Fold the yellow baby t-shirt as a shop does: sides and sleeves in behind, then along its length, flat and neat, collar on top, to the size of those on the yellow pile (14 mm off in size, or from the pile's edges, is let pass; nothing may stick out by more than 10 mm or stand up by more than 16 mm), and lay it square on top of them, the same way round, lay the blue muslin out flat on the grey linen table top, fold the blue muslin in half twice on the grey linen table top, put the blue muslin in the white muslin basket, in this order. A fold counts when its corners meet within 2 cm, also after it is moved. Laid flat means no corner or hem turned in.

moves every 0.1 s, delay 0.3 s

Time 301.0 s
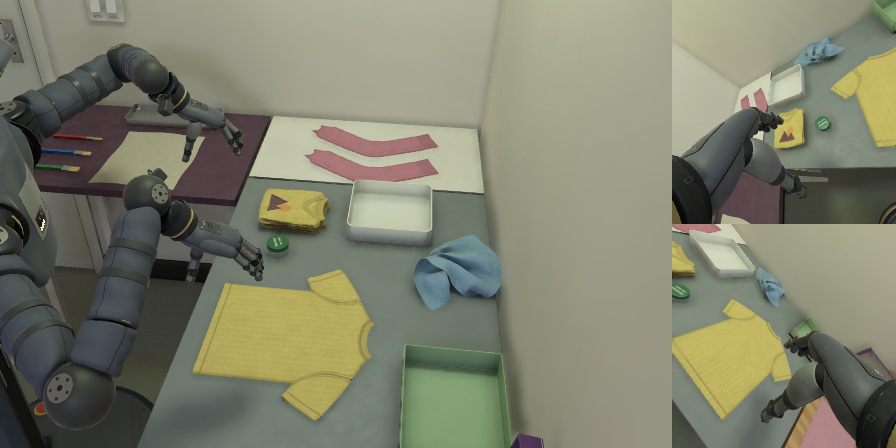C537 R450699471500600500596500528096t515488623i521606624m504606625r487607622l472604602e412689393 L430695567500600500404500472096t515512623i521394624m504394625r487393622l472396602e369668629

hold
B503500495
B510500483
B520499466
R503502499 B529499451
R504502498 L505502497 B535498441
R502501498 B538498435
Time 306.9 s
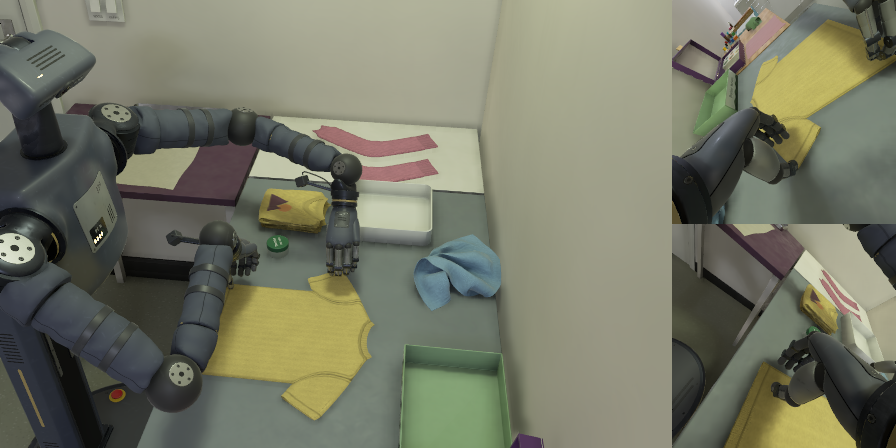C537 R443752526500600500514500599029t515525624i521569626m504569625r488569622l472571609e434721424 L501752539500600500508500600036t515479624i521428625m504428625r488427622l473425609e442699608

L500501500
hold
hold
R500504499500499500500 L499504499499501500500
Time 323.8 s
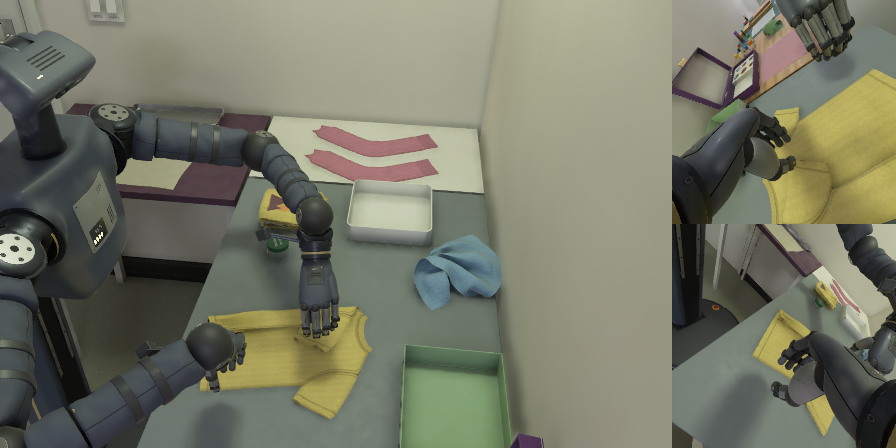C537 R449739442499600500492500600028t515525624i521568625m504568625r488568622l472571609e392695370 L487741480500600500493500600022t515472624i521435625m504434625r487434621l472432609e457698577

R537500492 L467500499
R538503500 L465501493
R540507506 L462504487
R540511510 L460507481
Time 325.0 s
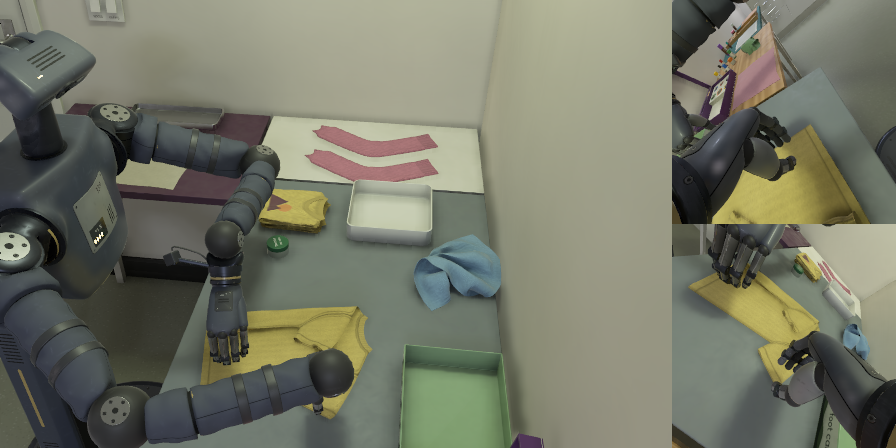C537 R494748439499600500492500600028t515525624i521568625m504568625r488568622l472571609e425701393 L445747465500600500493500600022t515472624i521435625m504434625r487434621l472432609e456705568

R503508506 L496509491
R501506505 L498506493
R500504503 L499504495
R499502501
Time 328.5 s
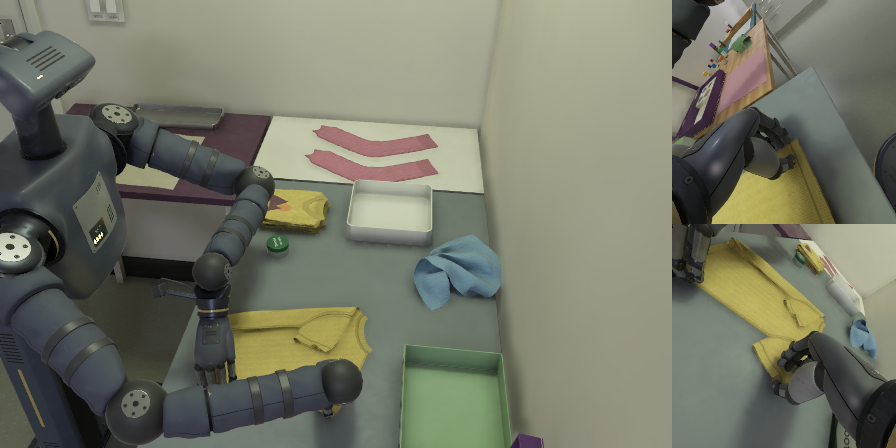C537 R497759444500600501492499600020t515529624i521564625m504564625r488563622l472566609e428706400 L440759457500600500493500600015t515469624i521438625m504438625r487438621l472436609e454712560

R500503504t500504500i500497500m500496500r500494499l501494500 L500503503t500497501i500504500m500505500r500505500l501505500
R499503504i500497501m500496501r500495500l500494500 L501503503i500505500m500505500r500505500l500505500
R499503504t500504500i500497501m500497501r500496500l500495500 Lt501497501i500505500m500505500r500505500l500505500
R500503503t500504500i500497501m500496501r500495500l500495500 L501503501t501496500i500505500m500505500r500505500l500505500
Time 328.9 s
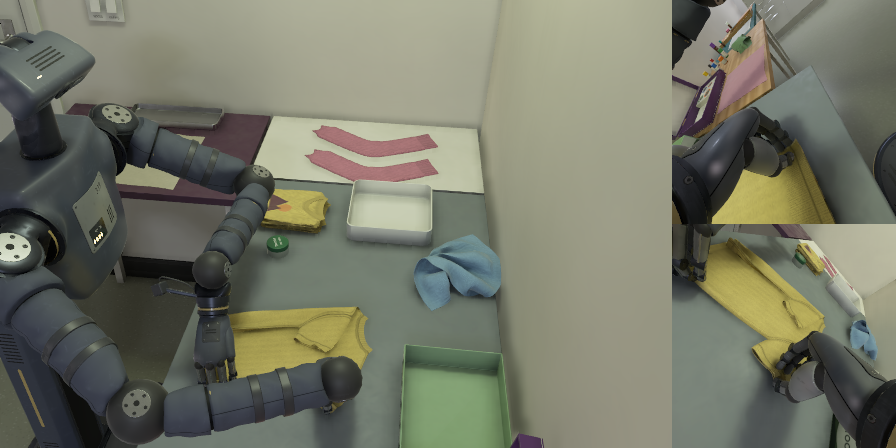C537 R497759446500600501492499600011t515532624i521559625m504558625r488556622l472559609e428707400 L440759458500600500493500600005t514464624i521443625m504444625r487444622l472442609e454712561

Rt500505500i500496500m500496500l500495500 L501502501t500495500i500506499m500505500
R500504501t500505500i500496500m500496500 Lt500493499i500507498
Rt500506500i500495499m500495500 Lt501491497i499507498m501504498l500501500
R500503500t500503499i500498499m500499500 Lt503475490i498515494m501509495
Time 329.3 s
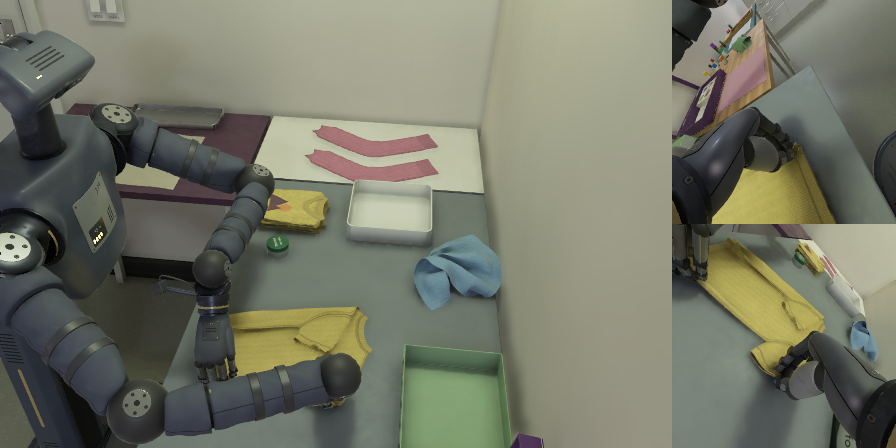C537 R497759447500600501492499600002t515536624i521553625m504553625r488549622l472553609e428707400 L440758459500600500493500600000t515461625i521447626m504449626r487451622l472449609e454712562

Rt502520493i499490496m500496498 Lt505462480i497522490m501512493r500501500
Rt504534484i498482492m501492495 L501502500t506458476i497524488m501514492
Rt506543476i497476488m501489494 Lt507459476
hold
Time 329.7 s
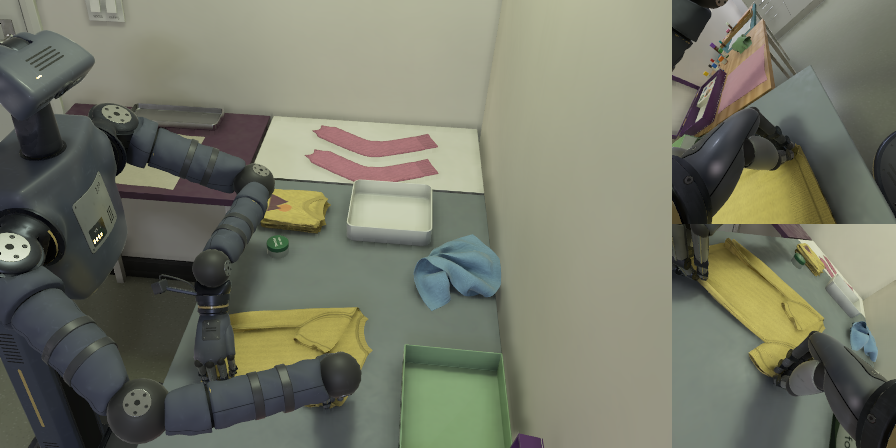C537 R497758448500600501492499600000t515536626i521551626m504549626r488547621l472549609e429707400 L440758459500600500493500600000t514461625i522449626m504450626r487452622l472451609e454712562

Lt507466479
hold
hold
hold
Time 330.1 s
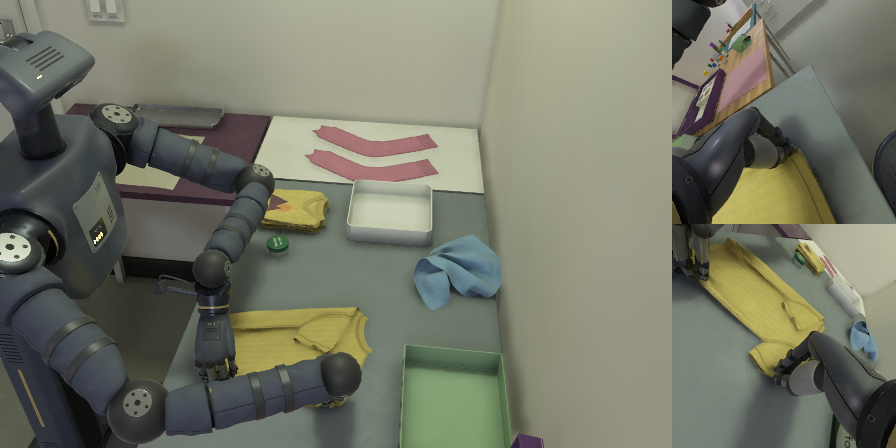C537 R497759448500600501492499600000t515539625i522551626m505549625r488547621l472549609e429707400 L440759459500600500493500600000t513452622i521453624m505451626r487453622l472451609e454712562

R499502501 L500501500499500500500
R499500501499500500500 L500500500
R500497502497500500500 L500499500499500500500
R500494504496500500500 L500498501498500500500
R499491506496500500500 L500497502497500500500
R499488508495500500500 L500496503497500500500
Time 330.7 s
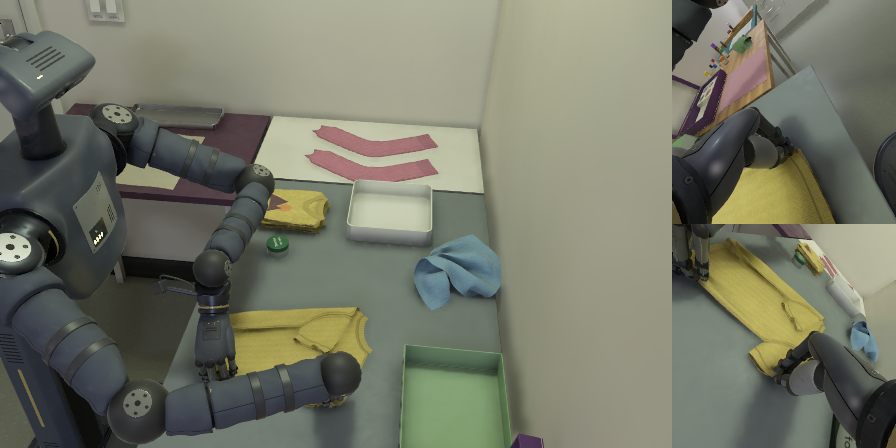C537 R497758448500600500492500600000t515539625i522551626m505549625r488547621l472549609e428707400 L440759459500600499493501600000t513452622i521453624m505451626r487453622l472451609e453713563

R500486511493500499500 L500496503497500500500
R499485513492500499500 L500495503496500500500
R499485515492500500500 L500495505495500500500
R499486517492500500500 L500496506496500500500
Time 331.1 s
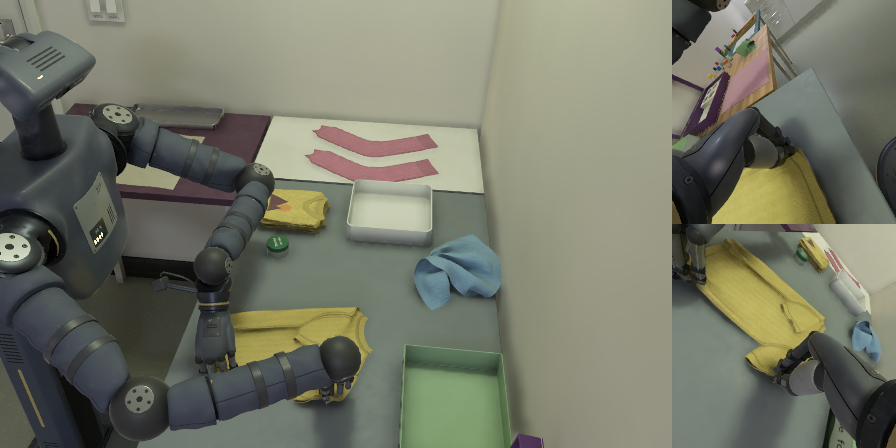C537 R497755450500600494492506600000t515539625i522551626m505549625r488547621l472549609e430704400 L440758460500600496493504600000t513452622i521453624m505451626r487453622l472451609e453713565

R499487520492500499500 L499496506496500499500
R499488521492500499500 L499496506496500499500
R499490522492500499500 L499496506496500500500
R498492524492500500500 L500497506495500500500
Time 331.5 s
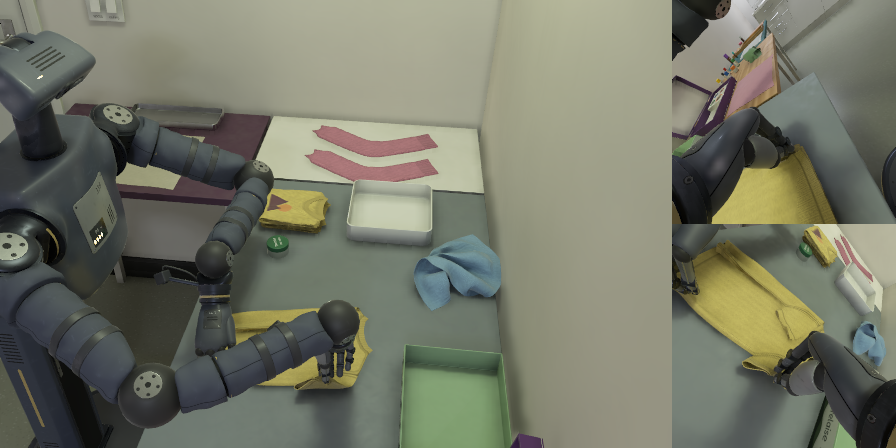C537 R497748456501598481492519598000t515539625i522551626m505549625r488547621l472549609e433700403 L440755461500599489493511599000t513452622i521453624m505451626r487453622l472451609e452714570

R498494525492500500500e512488518 L500497507495500500500
R499496525492500499500e512489520 L500498508496500500500t502506502i500496501m499499499r500496500l500496500
R499498524492500499500 L499498507496500500500t501506502i501496502m499498500
R498500524492500500500 L499499506496500500500t501503500i501499500m499499499
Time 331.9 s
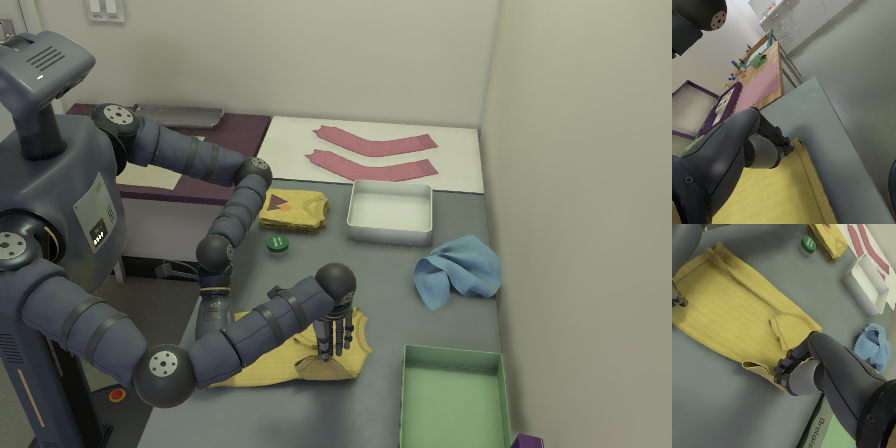C537 R496744465502595469493531595000t515539625i522552626m505549625r488547621l472549609e438696410 L439754464501598483493518598000t513452622i521453624m505451626r487453622l472451609e450715575

R498501524492500499500 L500500507496500499500t501499499i501503499m499501499
R499503524492500499500 L499500507496500499500t501504500i501499500m499500500
R499506523492500499500 L499501507495500500500t501503500i500498501
R498508522492500499500 L500502506495500500500t501502500i500498501
